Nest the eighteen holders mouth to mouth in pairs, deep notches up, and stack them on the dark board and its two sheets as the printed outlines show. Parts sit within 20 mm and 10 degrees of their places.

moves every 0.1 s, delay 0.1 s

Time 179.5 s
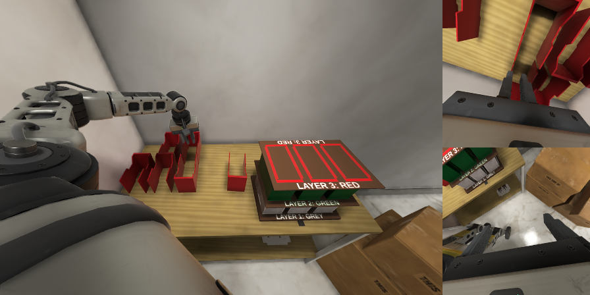C543 R606561214512592537595500470110e585541130 L462615378507599511401508492017e412539319 E538543

L468520520492507506500
L481517512497504504500
L492513505
L497508502
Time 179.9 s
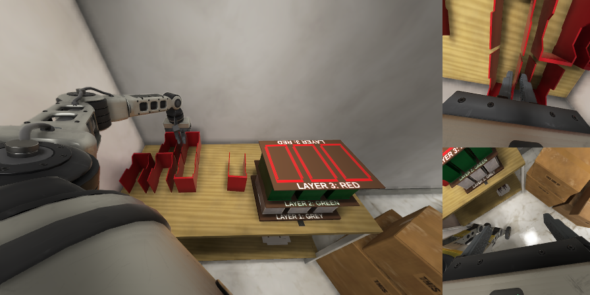C543 R606560214512592537595500470110e585541130 L451623385500600500400500501017e420545324 E538543

L499504501
hold
hold
hold
L496508498499499500500e501499501
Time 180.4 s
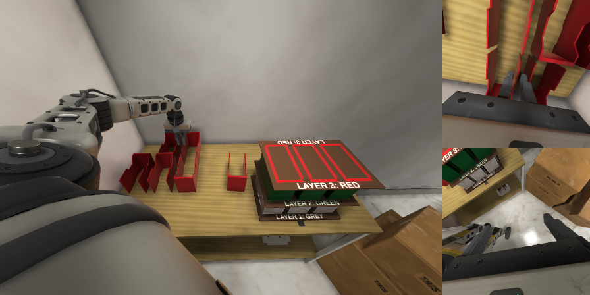C543 R606561214512592537595500470110e585541130 L450625386500600501400500501017e421546324 E538543

L493517497
L495525498
L498531499
L500525500
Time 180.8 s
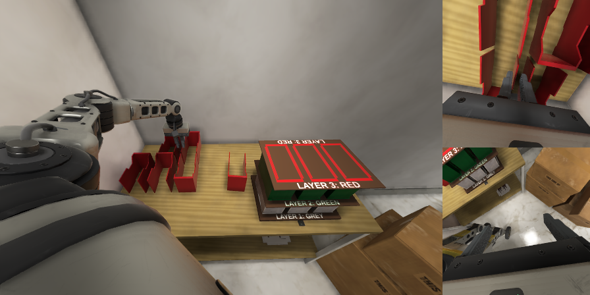C543 R606560214512592537595500470110e586541130 L448631385500600500400500500017e422547324 E538543

L500516500
L500508500
hold
L500501500
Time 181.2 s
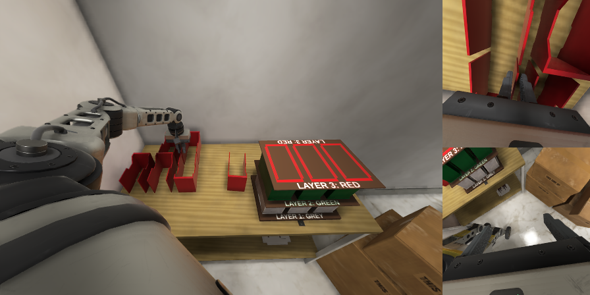C543 R606560214512592537595500470110e586541130 L449639385500600500400500500017e425551325 E538543

L500501500500500500483
hold
hold
hold
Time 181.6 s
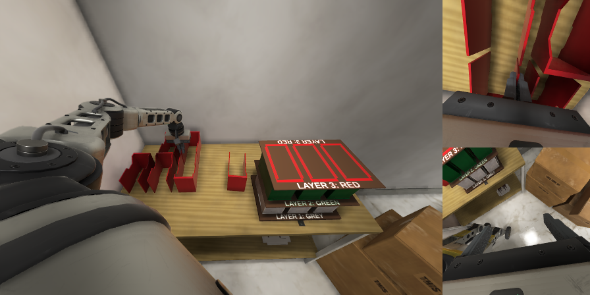C543 R606560214512592537595500470110e585541130 L449639385500600500400500500003e426551325 E538543

hold
hold
L500485500
L500469500
L500456501
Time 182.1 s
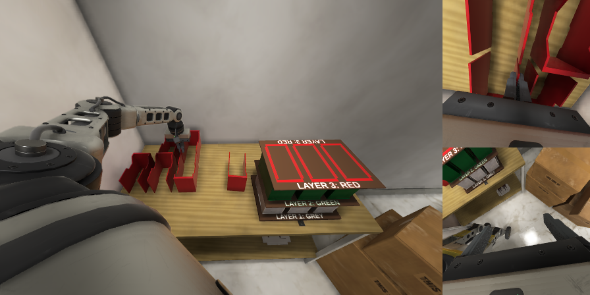C543 R606560214512592537595500470110e586541130 L448633385500600499400500500003e423548324 E538543

L500451500
L500448500
L502449499
L510452495
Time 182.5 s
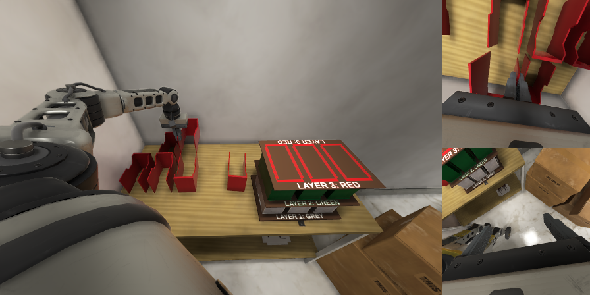C543 R606560214512592537595500470110e586541130 L449614385500600500400500500003e418542323 E538543

L521456490
L532464484e500489502
L540473479
L544478477
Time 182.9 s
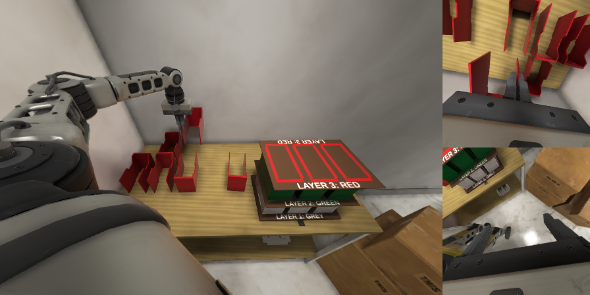C543 R606560214512592537595500470110e586541130 L461595378500600500400500500003e416536322 E538543

L545480477
L546480477
L546479477
L545479477
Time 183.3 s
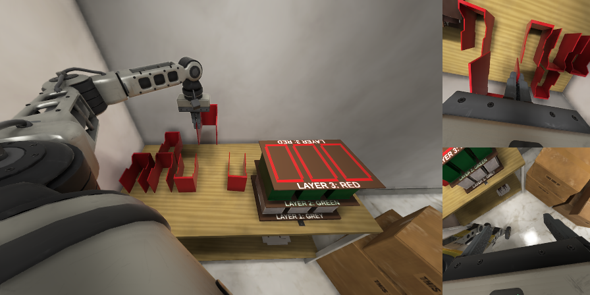C543 R606560214512592537595500470110e586541130 L481587368500600500400500500003e422536326 E538543

L545479477
L545479477500499499500
L545479477e530493512
L545481477
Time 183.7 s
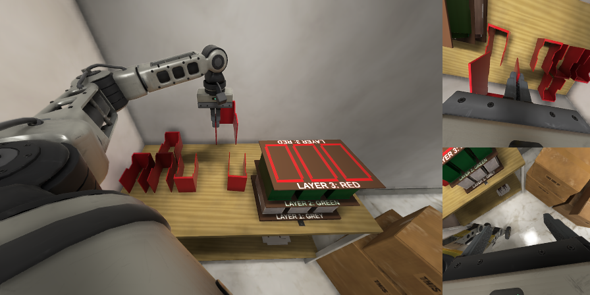C543 R606560214512592537595500470110e586541130 L500578358500600499400500499003e434535331 E538543

L545482477
L546484476
L546486476
L547488476
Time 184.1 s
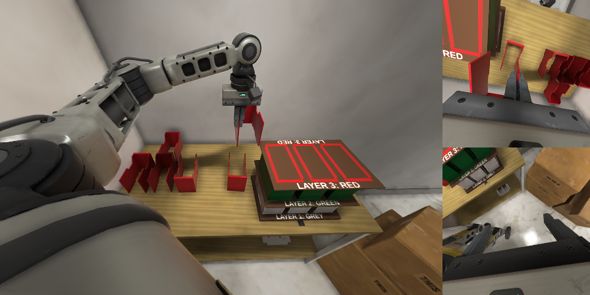C543 R606560214512592537595500470110e585541130 L517572349500600499400500499003e446533334 E538543

L547489476
Re500501500 L548491476e544491498
L548492475e542483495
L548493475e544485492
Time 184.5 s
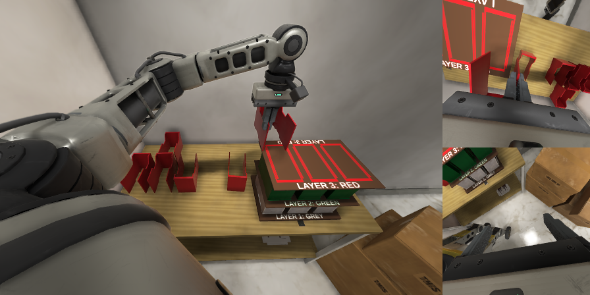C543 R606560214512592537595500470110e585541130 L538568338500600499400500499003e466531335 E538543

L548493475e545489488
L548494475
L546495476501499499500
L542498479
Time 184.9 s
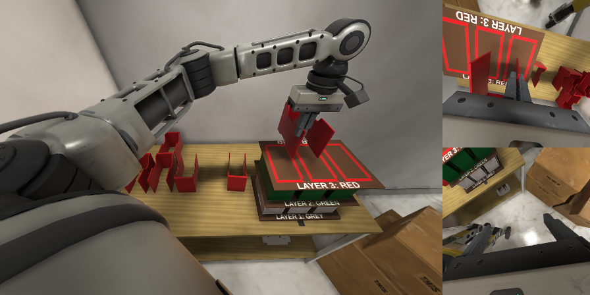C543 R606561214512592537595500470110e585541130 L561565326500600499400500498003e490525328 E538543

L534504482
L521508489
L509509496
L502506500
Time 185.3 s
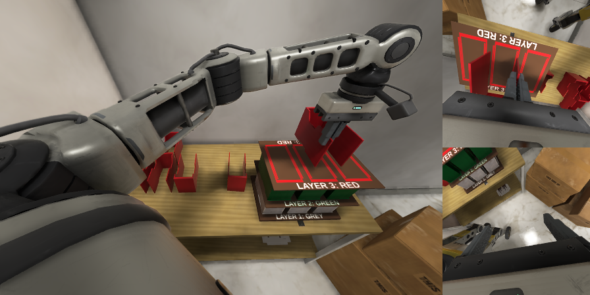C543 R606561214512592537595500470110e585541130 L571568321500600500400500498003e500526322 E538543

L501503500
hold
hold
hold
L501503499501500501500
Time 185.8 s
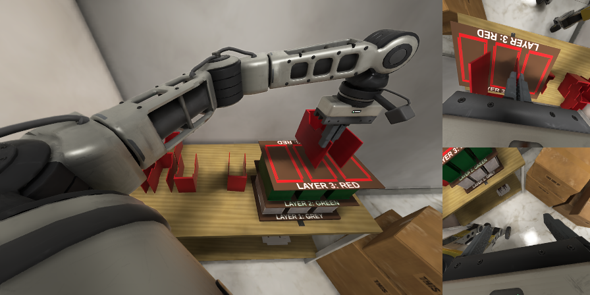C543 R606561214512592537595500470110e585541130 L571569321500600500400500498003e500527322 E538543

L502507499
L502514499
L500517500500500500500
L499515500
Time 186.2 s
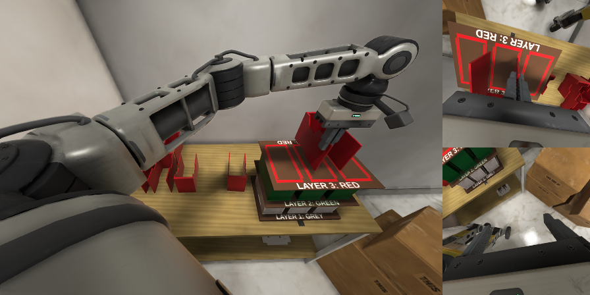C543 R606561214512592537595500470110e585541130 L572573320499600500400499498003e501529322 E538543

L500509500
L500505500
L500503500500500500511
hold
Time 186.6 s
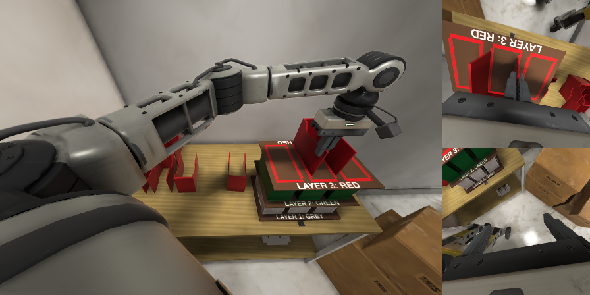C543 R606561214512592537595500470110e585541130 L572577320499600500400499498003e501531322 E538543

hold
hold
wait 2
L500493501
L500485501e502489499
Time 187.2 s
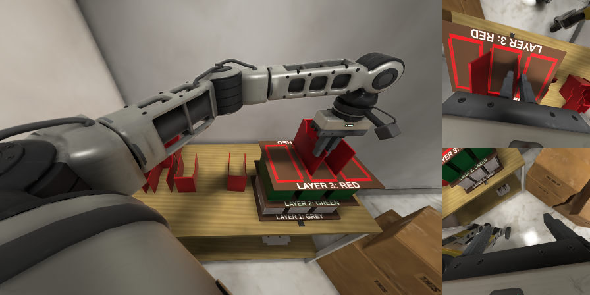C543 R606561214512592537595500470110e585541130 L572577320499600500400499498014e501531322 E538543

L500477500e502484498
Re500499500 L497473500500499500506
L483475506500490500500
L466483512500479500500
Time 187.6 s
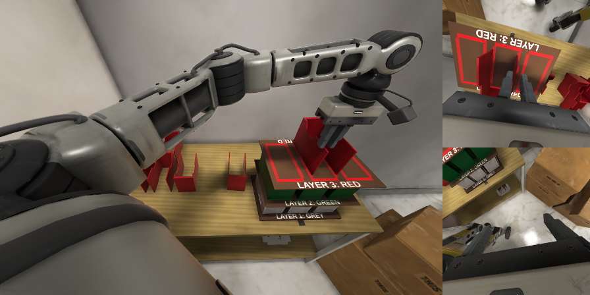C543 R606560214511592537595500470110e586541130 L571568320499600500400499498020e501525322 E538543

L455506516500470500500
L453527517500464500500
L454540517500462500500
L455542516500461500500
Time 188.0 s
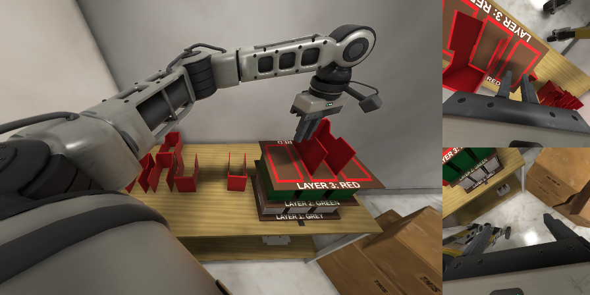C543 R606560214511592537596500470110e585541130 L552572328500600500413500451020e478530333 E538543

L456543515500461501500
L458544515500462501500
L459547515500465500500e458519501
L461549514500469500500e459518498
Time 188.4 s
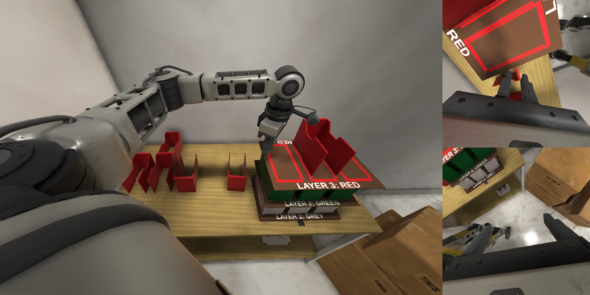C543 R606560214511592538595500470110e585541130 L533591334500600500453500412020e459540335 E538543

L465552512500472500500e467518496
L471553510500476500500
L481548507500485500500
L489540504
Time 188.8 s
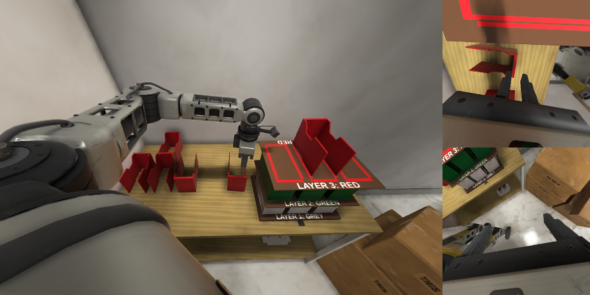C543 R606560214512592537595500470110e585541130 L520610339500600500487500401020e449546333 E538543

L496528502
L499516501
L500508500
L500504500
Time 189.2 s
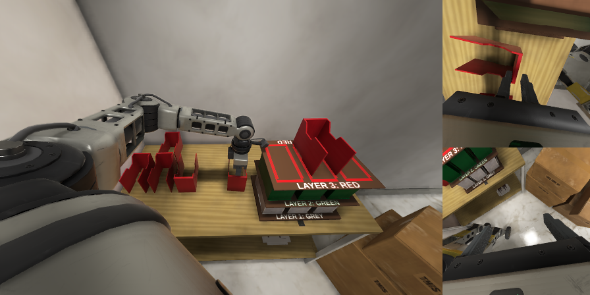C543 R606560214512592537595500470110e585541130 L517624340500600500491500400020e448551332 E538543

hold
hold
hold
L501510499
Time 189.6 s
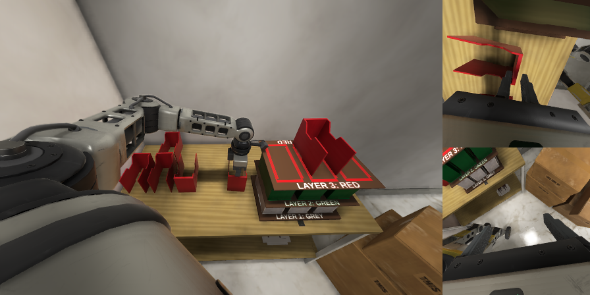C543 R606560214512592537595500470110e585541130 L517624340500600500491500400020e448552332 E538543

L501520498
L500524498
L501522499
L500516500
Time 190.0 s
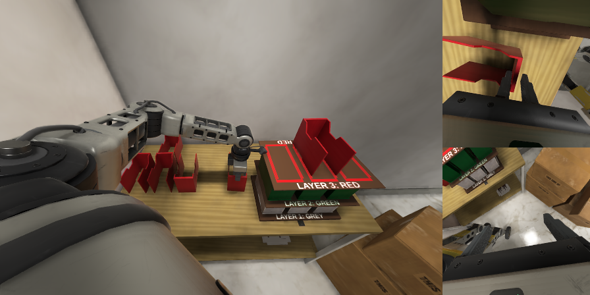C543 R606560214512592537595500470110e585541130 L518632339500600500491500400020e449555331 E538543

L500509501
L500505500
hold
L500501500
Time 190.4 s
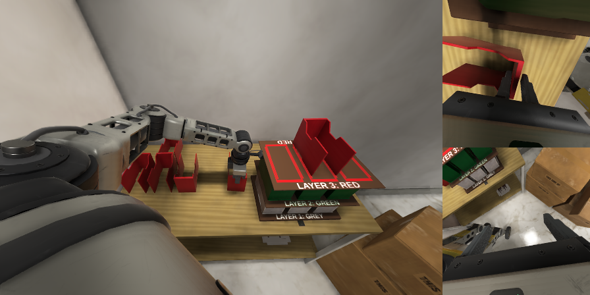C543 R606560214512592537595500470110e585541130 L518636339500600500491500400020e450557330 E538543

L500500500500499500480
hold
L500500500500500500500
hold
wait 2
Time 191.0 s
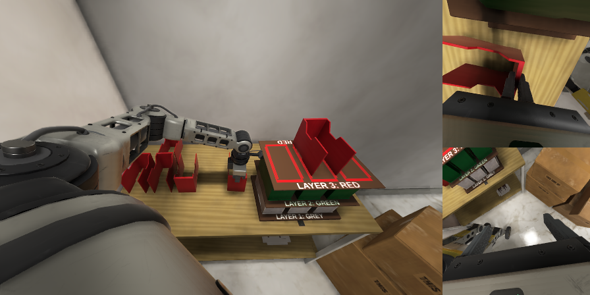C543 R606560214512592537595500470110e585541130 L518636339500600500492500400008e450557330 E538543

L500484500e498490503
L501467501
L501453501501496500500
L500447501500492500500
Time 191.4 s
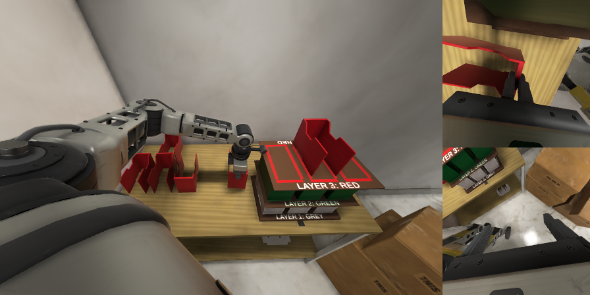C543 R606561214512592537595500470110e585541130 L518625339500600500494500400008e448552332 E538543

L501444502500490500500
L501445502500489500500
L501446501500488500500e497477504
L501445501500488500500
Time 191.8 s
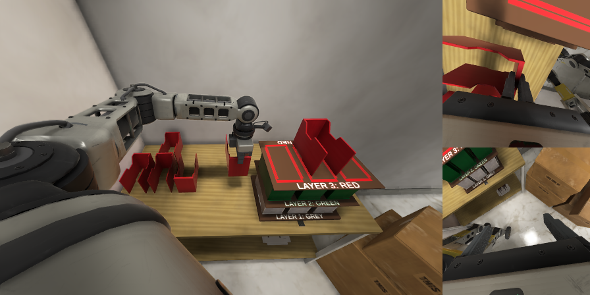C543 R606561214512592537595500470110e585541130 L518601340500600500511500401008e446543334 E538543

L501445502501489500500
L501446502501489500500
L500446501500489500500
L501446501500489500500
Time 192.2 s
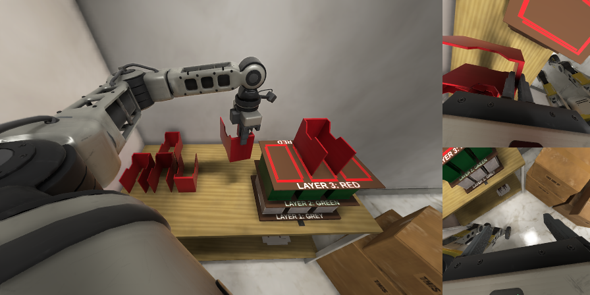C543 R606560214512592537595500470110e585541130 L518577341500600500528500404008e447534335 E538543

L501446502500489500500e508476501
L501446502500488500500e506466499
L501446501501489500500e504457496
L501449501501490500500e505459494
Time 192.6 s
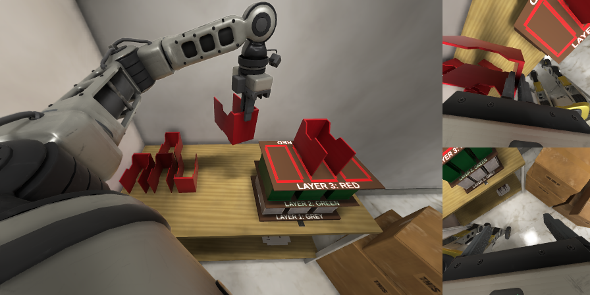C543 R606560214512592537595500470110e585541130 L519554341500600500544500410008e450520334 E538543

L501458501500491500500e503465493
L500471501500494500500e503475494
L500484501501497500500e501486496
hold
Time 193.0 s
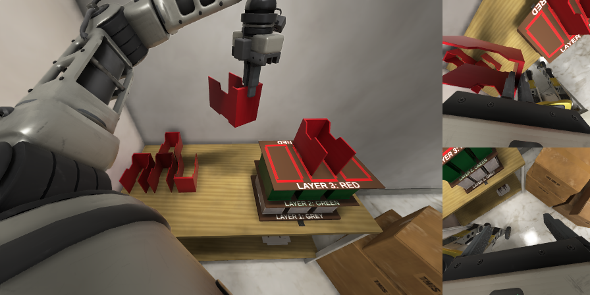C543 R606560214512592537595500470110e585541130 L519541342500600500552500414008e451510332 E538543

hold
hold
hold
B500500499
B500500492
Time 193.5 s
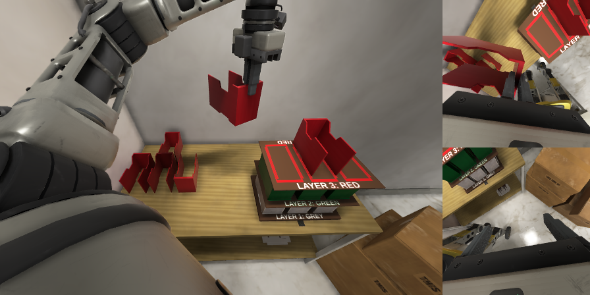C543 R606560214512592537595500470110e585541130 L519541342500600500552500415008e451509332 E538543

B500500480
R500500499 B500500466
L501499499 B500500453
B500500442
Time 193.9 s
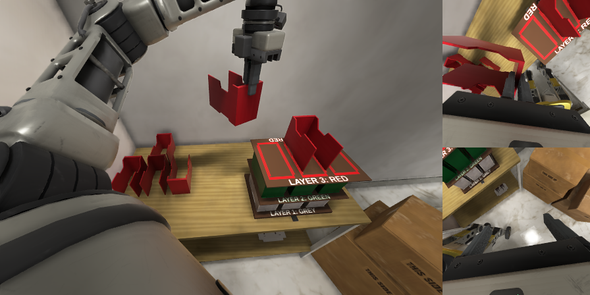C543 R606560214512592537595500470110e585541130 L519541342500600500552500415008e451509332 E538543

R500500499 L501499500 B500500434
L501499500 B500500428
B500500426
B500500428
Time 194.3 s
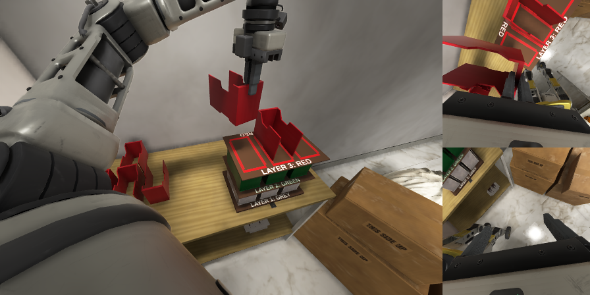C543 R606560214512592537595500470110e587541132 L519541342500600500552500415008e448509330 E538543

B500500432
B500500439
B500500448
B500500460
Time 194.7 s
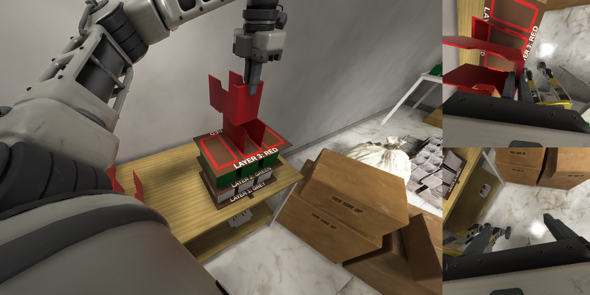C543 R606560214512592538596500470110e585541130 L519541342500600500552500415008e451509332 E538543

L499500500 B500500473
R500500501 B500500488
L498499501
R500500501
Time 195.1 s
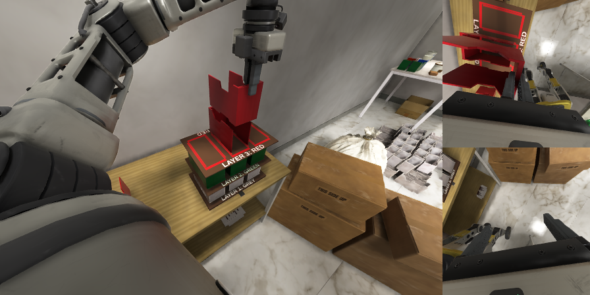C543 R606560214512592538596500470110e585541130 L519541342500600500552500415008e451509332 E538543

hold
hold
L498503500501499501500
L497509501501498501500e495498499
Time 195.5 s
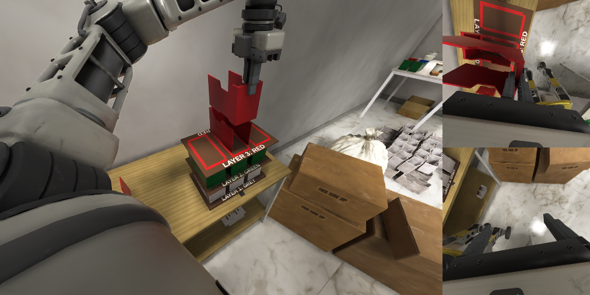C543 R606560214512592537595500470110e585541130 L518541342500600501553501415008e451509332 E538543

L497518501e493499499
L499525500e494506501
L499532500e494510502
L500536500
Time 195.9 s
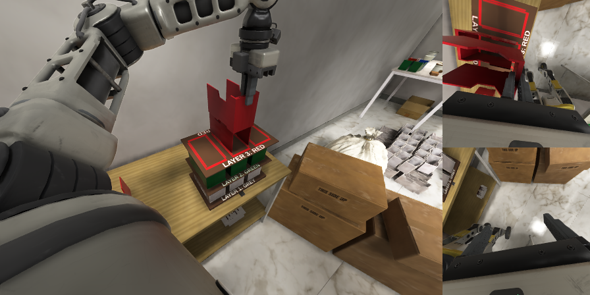C543 R606560214512592537595500470110e585541130 L518550342499600501554501416008e449510332 E538543

L500538500
L500538500
L500535500
L500530500
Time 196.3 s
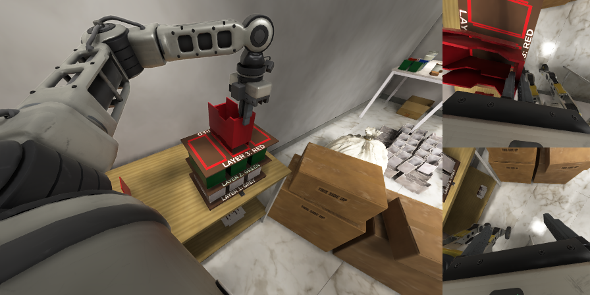C543 R606560214512592537595500470110e585541130 L518566342499600501554501416008e447516333 E538543

L500521500
L500512500
L500505500
L499503500500500500511
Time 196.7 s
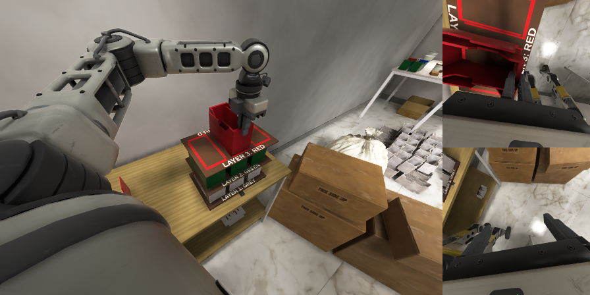C543 R606560214512592537595500470110e585541130 L518574342499600501554501416008e446520334 E538543

hold
L500503500
hold
hold
